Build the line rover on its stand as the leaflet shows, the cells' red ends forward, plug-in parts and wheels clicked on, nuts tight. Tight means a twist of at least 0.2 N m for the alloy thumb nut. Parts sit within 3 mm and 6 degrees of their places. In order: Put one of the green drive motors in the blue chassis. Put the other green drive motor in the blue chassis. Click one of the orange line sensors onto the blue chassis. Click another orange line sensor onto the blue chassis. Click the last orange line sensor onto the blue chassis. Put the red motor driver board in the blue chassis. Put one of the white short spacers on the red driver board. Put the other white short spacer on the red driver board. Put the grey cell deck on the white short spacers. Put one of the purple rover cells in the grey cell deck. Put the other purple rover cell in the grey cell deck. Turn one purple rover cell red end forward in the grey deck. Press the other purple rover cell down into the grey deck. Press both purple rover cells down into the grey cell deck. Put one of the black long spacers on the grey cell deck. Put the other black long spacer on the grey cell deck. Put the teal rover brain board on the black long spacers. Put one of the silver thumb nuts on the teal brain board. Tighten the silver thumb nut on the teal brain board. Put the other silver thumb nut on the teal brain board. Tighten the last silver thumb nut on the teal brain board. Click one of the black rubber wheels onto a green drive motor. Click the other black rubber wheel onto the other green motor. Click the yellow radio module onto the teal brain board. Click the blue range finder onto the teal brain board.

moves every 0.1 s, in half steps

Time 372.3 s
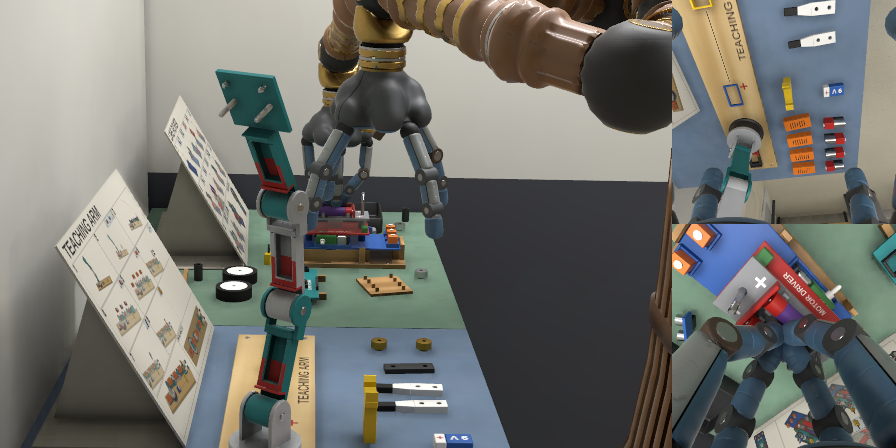C516 R507634776500600500400500499001t500489678i511498679m500510678r489499679e528523684 L518593603500600500580500560196t500610679i610500679m500390679r390500679e576537519

R503488504m500497498
R505466505t500502499r502500499e507476494
R507450507i496500498e507466496
R515454522t500497500i505500500m500505500r495500500e499472506
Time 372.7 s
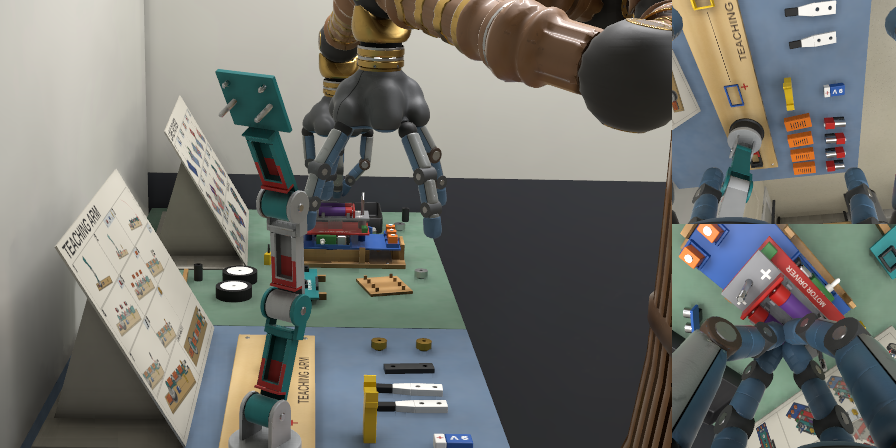C516 R507628777500600500400500499002t500489678i513499679m500510678r488499679e529518683 L517593604500600500580500560196t500610679i610500679m500390679r390500679e576537519

R526470546t500500501i502500500m500502500r498500500e483488528
R537490572500502500500t500491500i512500500m500512500r488499500e468502551
R545506593t500487500i514500500m500514500r486500500e456512574
R551516602t500489500i511500500m500512501r489500500e452522585
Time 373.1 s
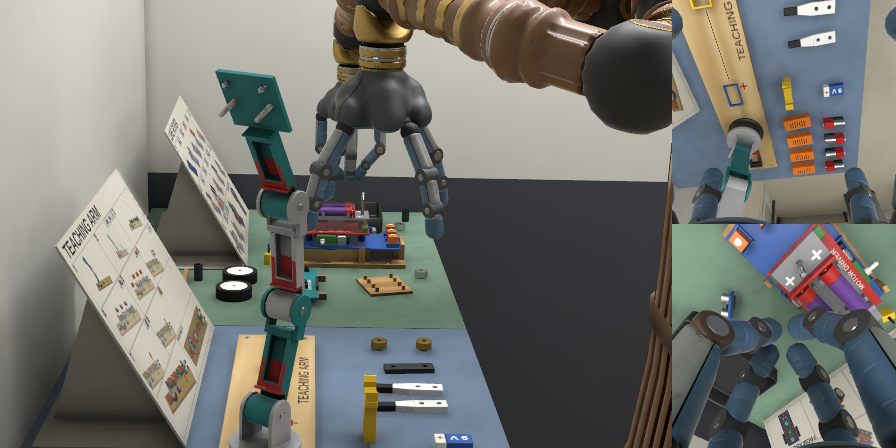C516 R515624790500600500400500500019t500481678i522499679m500519677r478499679e523517694 L518593603500600500580500560196t500610679i610500679m500390679r390500679e577537519

R556518603500502500500i505500500m500506501r495501500e455526589
R555518601i500501500r500501500e460528594
R555518601500502500500t500501500i498501500m500499501e463530601
R555520601r502500500e468530604
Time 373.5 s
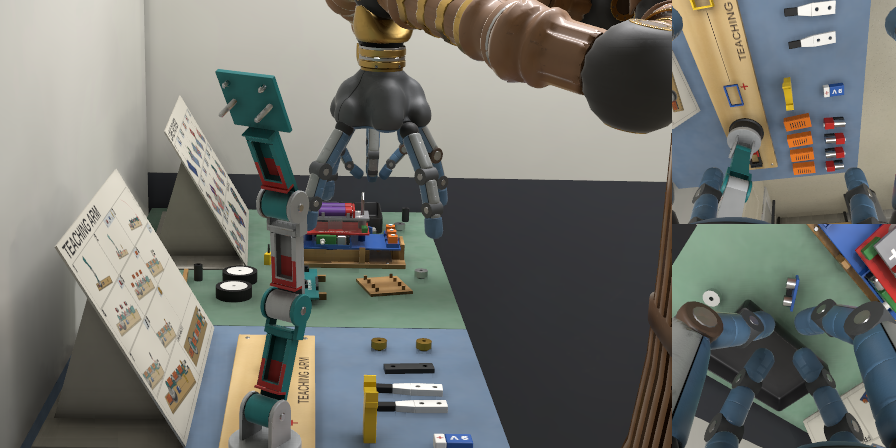C516 R527628813500600499400500501030t500475679i527500679m500525678r474500679e514523717 L518593603500600500580500560196t500610679i610500679m500390679r390500679e577537519

R553520601502502500500i498500500e476530603
R553522601i498500500r502500500e483530608
R555522601500502500500m500499500
R552522596
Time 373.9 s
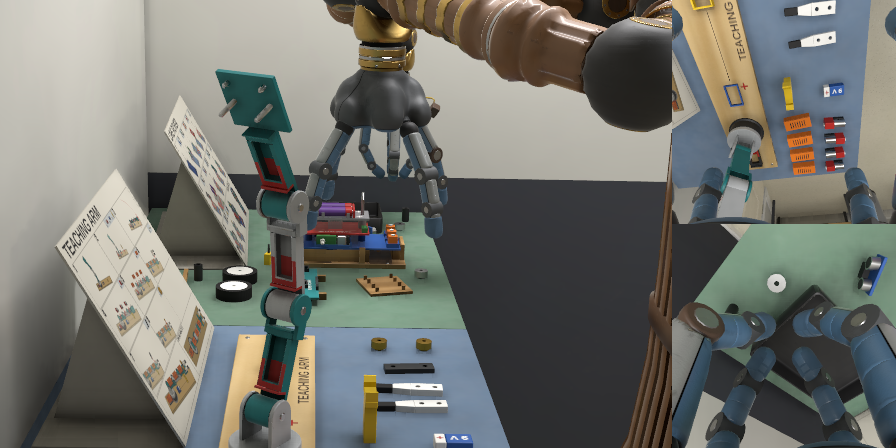C516 R539633835500600499400500502028t500476679i524500679m500524679r476500679e510529742 L518593603500600500580500560196t500610679i610500679m500390679r390500679e577537519

R546528585502502502500i499500500r501500500e502534589
R533528565t500501500e504528569
R522528538502502500500i499500500m500499500r501500500e502524538
R511522516
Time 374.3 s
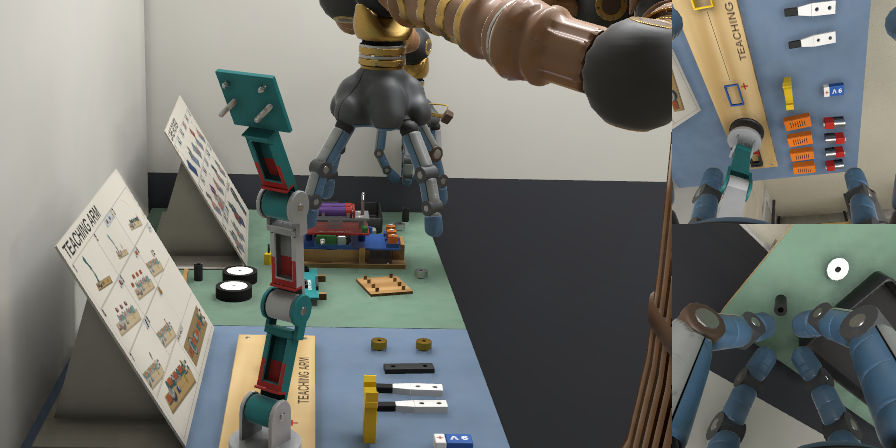C516 R547639849500600499400500503026t500477679i523500679m500523679r476500679e511535759 L518593604500600500580500560196t500610679i610500679m500390679r390500679e577537519

R505512503
hold
hold
hold
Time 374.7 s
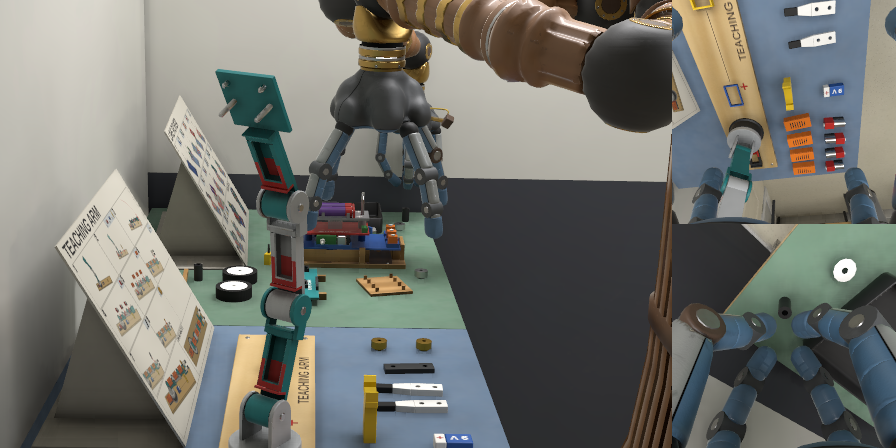C516 R547641849500600500400500504026t500477679i523500679m500523679r477500679e511536759 L518593603500600500580500560196t500610679i610500679m500390679r390500679e577537519

R502516502
R500534502
R500546500
R502548500
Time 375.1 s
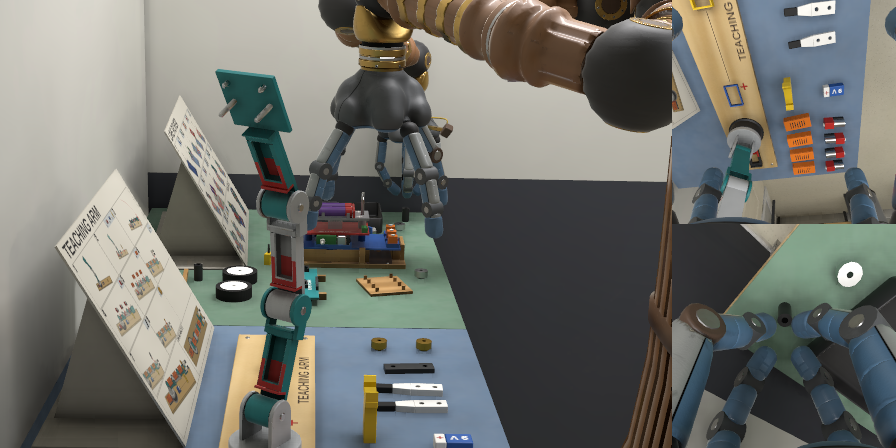C516 R547647849500600500400500504026t500477679i523500679m500523679r477500679e511541760 L518593604500600500580500560196t500610679i610500679m500390679r390500679e577537519

R502540502e501520504
R502532500
R502524500
R502520500
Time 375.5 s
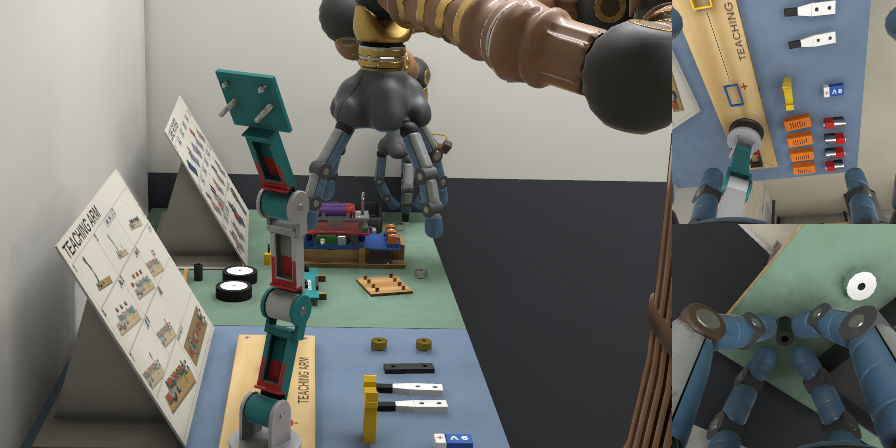C516 R547655849500600500400500504026t500477679i523500679m500523679r477500679e512545761 L518593604500600500580500560196t500610679i610500679m500390679r390500679e577538519

R502512500
hold
hold
Rt500504500i495500500m500495500r505500500
hold
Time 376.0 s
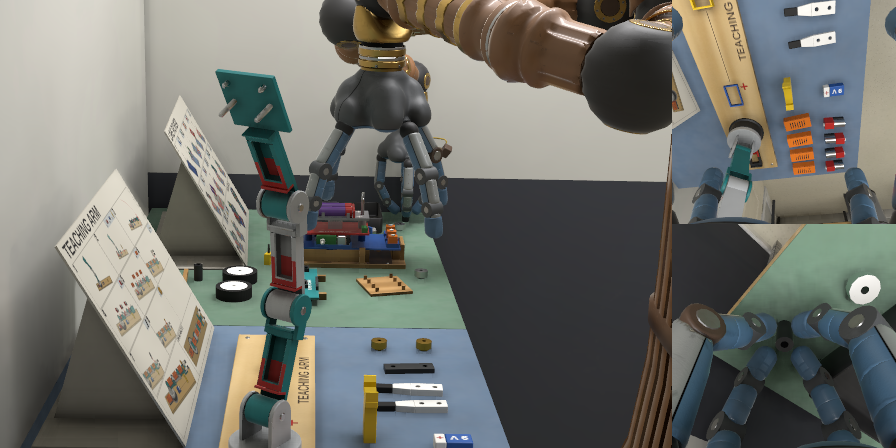C516 R547657849500600500400500504024t500478679i522500679m500522679r478500679e512546761 L518593604500600500580500560196t500610679i610500679m500390679r390500679e577538519

Rt500504500i494500500m500495500r506500500
Rt500504501i494500500m500494500r506500500
Rt500504501i494500500m500494500r506500500
Rt500505500i494500500m500494500r506500500
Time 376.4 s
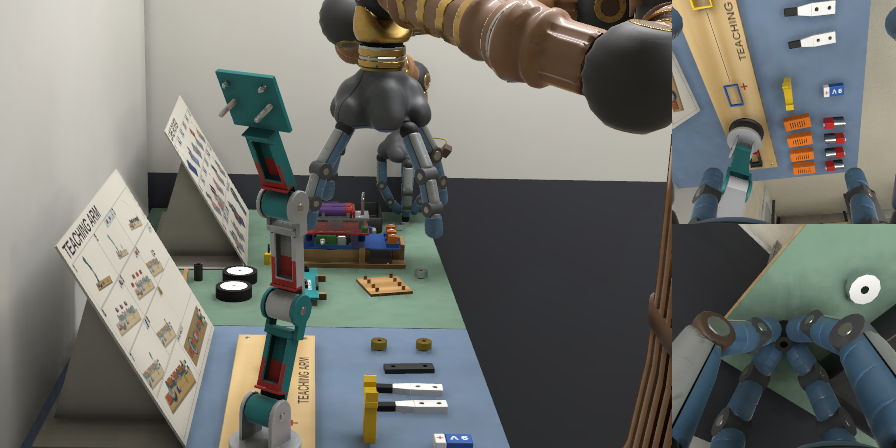C516 R547657849500600500400500504013t500483680i516500680m500516680r484500680e512546761 L518593604500600500580500560196t500610679i610500679m500390679r390500679e577538519

Rt500502498i497500498m500497498r503500498
Rt500507495i489500493m500489493r511500493
Rt500513492i481500487m500481487r519500487
Rt500516491i476500485m500477485r523501485
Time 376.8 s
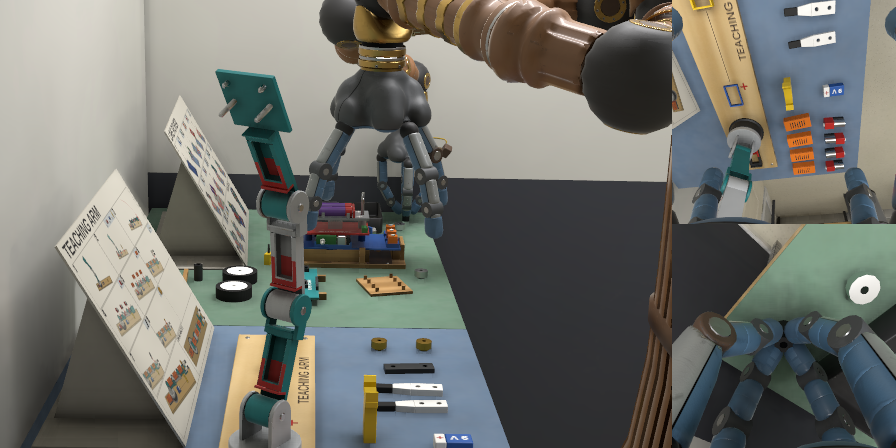C516 R547657849500600500400500504009t500485679i515500679m500514679r485499679e512546761 L518593604500600500580500560196t500610679i610500679m500390679r390500679e577538519

Ri477500486
Rm500479487
hold
hold
R502478502
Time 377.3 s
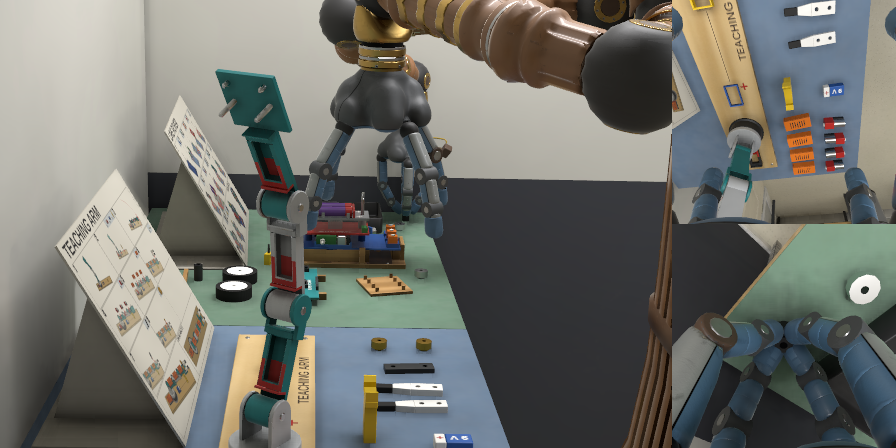C516 R547656849500600500400500504008t500485678i514500679m500514678r486499679e512546761 L518593604500600500580500560196t500610679i610500679m500390679r390500679e577538519

R502456498
R497444484e495464475
R491440465e494456458 Le495502503
R481442436500498500500e494454428 Le494500501
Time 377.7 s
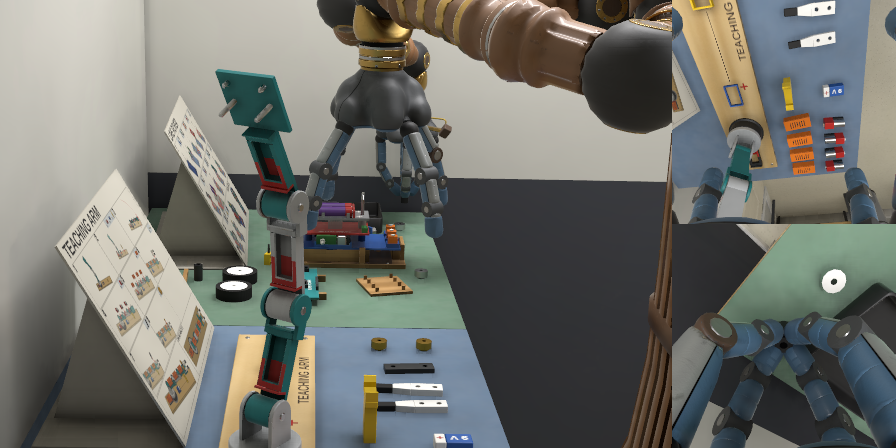C516 R545644844500600500400500503008t500485678i514500679m500514678r486499679e511538755 L518593604500600500580500560196t500610679i610500679m500390679r390500679e577538519

R472446412e498454398
R467450398e505452385
R466454393e513458381
R466458393498498498500e520460378
